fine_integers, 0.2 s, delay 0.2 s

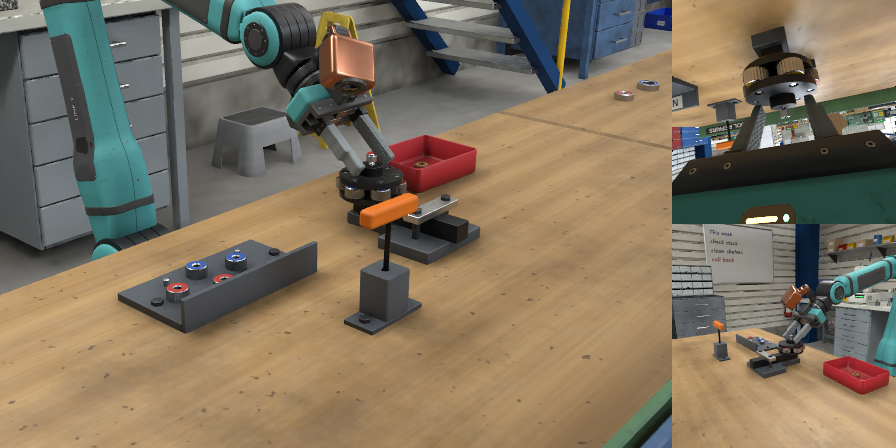R 600 13 91, 77 2 -64, -2 100 0, 52. Camera 1378 -882 483, -63 68 -38, 73 69 1
60048,1350,9147,-236,22621,117,5170

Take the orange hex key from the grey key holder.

60570,860,11836,-250,22920,83,5770
